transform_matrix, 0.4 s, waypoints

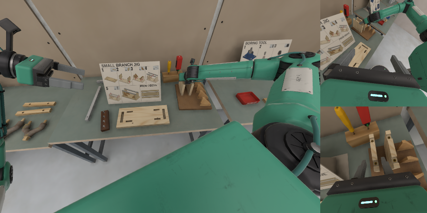R 635 -475 163, 61 -27 -74, -41 -91 -1, 45. L 512 79 447, -8 -85 -52, -98 -4 21, 110. Base. Camera 123 -34 679, 55 -27 -79, -43 -90 0
right matrix: 0.672 -0.414 0.614 0.635 -0.315 -0.910 -0.269 -0.475 0.670 -0.013 -0.742 0.163; gripper: 0.045
left matrix: 0.195 -0.978 -0.077 0.512 -0.525 -0.038 -0.850 0.079 0.828 0.207 -0.521 0.447; gripper: 0.110
base: 0.000 0.000 0.000

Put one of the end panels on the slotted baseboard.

right matrix: 0.675 -0.409 0.614 0.670 -0.303 -0.912 -0.275 -0.494 0.673 0.000 -0.740 0.103
left matrix: 0.196 -0.977 -0.078 0.512 -0.525 -0.038 -0.850 0.079 0.828 0.208 -0.520 0.447
